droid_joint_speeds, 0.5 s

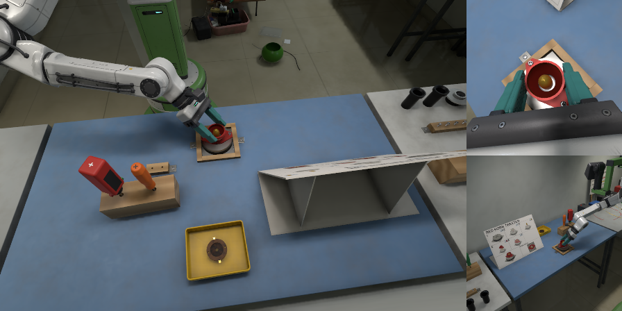R joints 47 65 -118 119 -149 41 35, 675 229 67, 35 59 -72, 86 -52 -1, 55. Torso joints 503. Base. Camera 1116 232 638, -52 6 -85, 12 99 -1

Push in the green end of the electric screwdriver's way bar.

[0.01, 0.06, 0.05, 0.08, 0.06, 0.04, 0.00, 0.09, 0.000, 0.000, 0.000, 0.000]
